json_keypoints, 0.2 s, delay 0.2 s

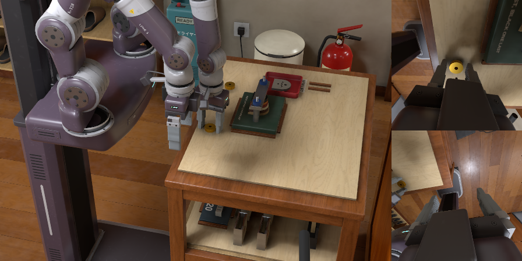R 299 -175 194, -1 0 -100, 0 -100 0, 94. L 312 90 27, -1 0 -100, 98 -18 -1, 46. Base. Camera 659 -1408 1162, -20 77 -60, 97 25 -1
{"right": {"points": [299.6, -175.3, 314.3, 298.9, -118.4, 194.3, 298.9, -232.4, 194.4]}, "left": {"points": [313.4, 90.1, 147.1, 345.1, 84.0, 26.9, 279.8, 96.1, 27.4]}, "base": [0.0, 0.0, 0.000]}

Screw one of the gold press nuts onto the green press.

{"right": {"points": [299.3, -175.2, 314.4, 298.6, -118.4, 194.3, 298.6, -232.4, 194.5]}, "left": {"points": [313.2, 90.6, 141.8, 345.3, 84.4, 21.6, 280.0, 96.6, 21.9]}, "base": [-0.2, -0.1, 0.000]}
